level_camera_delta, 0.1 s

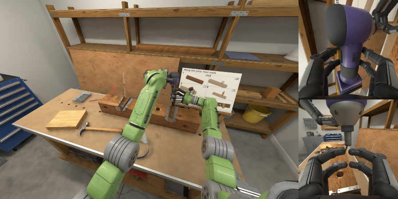R 158 428 605, -89 -1 46, 46 -3 89, 6, tips 19 -13 133, 18 8 130, -18 9 131, -18 -10 131. L 97 311 626, 29 37 88, -7 93 -36, 45, tips 19 38 146, 18 -23 145, -18 -24 145, -18 32 146. Base. Camera 708, 0 62 78, 100 0 0

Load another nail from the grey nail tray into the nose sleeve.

R500499499500500500510t500496498i500507500m500506500r500495500 L500497498500500500485t500470491i499533485m499535483r499455479 B500500500
